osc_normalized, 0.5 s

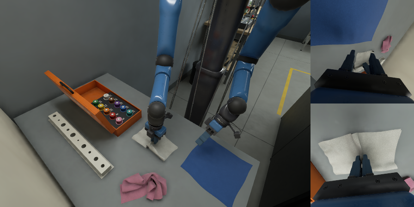R 421 -7 27, 0 0 -100, 0 100 0, 9. L 317 186 95, 56 -25 -79, 82 0 58, 44. Base. Camera 772 252 701, -58 -44 -69, -63 77 4

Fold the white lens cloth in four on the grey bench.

[-0.001, 0.000, 0.081, 0.000, 0.000, 0.000, 0.89, 0.000, 0.000, 0.000, 0.000, 0.000, 0.000, 0.07, 0.000, 0.000, 0.000]
